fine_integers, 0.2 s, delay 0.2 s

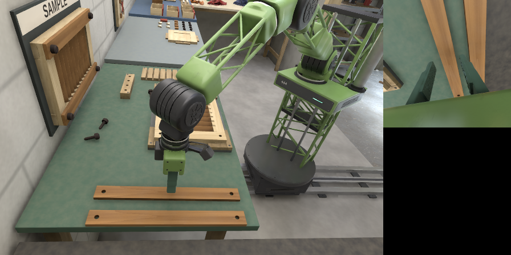R 1088 235 58, 0 0 -100, 52 85 0, 51. Base. Camera 1335 584 564, -51 -61 -60, -81 57 11
108849,23532,5754,-8564,-30219,42,5066,0,0,0

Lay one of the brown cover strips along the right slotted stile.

108963,23403,722,-8567,-30226,37,5066,-14,12,-4
